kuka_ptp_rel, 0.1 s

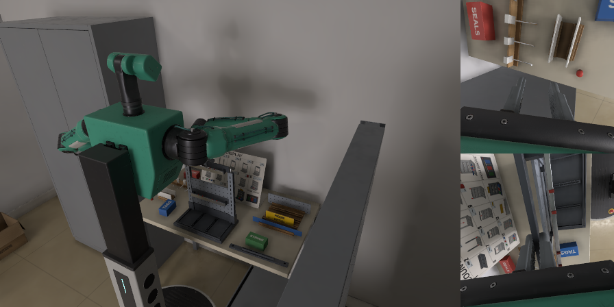R joints 86 29 -100 130 71 -85 13, 405 -63 368, 14 -1 -99, -99 0 -14, 8. L joints 10 64 -44 121 34 -64 -38, 447 350 185, 35 -1 -94, -94 2 -35, 36. Torso joints 872. Base. Camera -706 -856 1149, 76 44 -48, 49 -87 -4

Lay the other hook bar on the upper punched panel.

R: PTP_REL {A1 -0.25, A2 0.07, A3 0.28, A4 -0.96, A5 1.42, A6 0.39, A7 -1.18}
R: GRIP(0.0)
